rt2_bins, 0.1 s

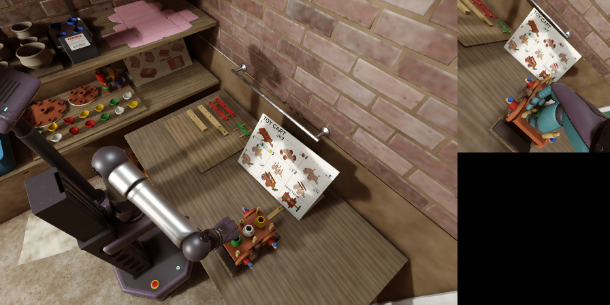R 313 -374 976, 3 1 -100, 98 18 3, 5, tips 15 35 124, 24 55 125, 6 55 125, -10 43 56, -22 42 51. Base. Camera 169 -610 1865, 34 48 -81, 81 -58 -1

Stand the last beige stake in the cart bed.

0 129 128 125 128 128 128 255 128 128 128 128 128 128 128 128 128 128 128 128 128 128 128 128 128 128
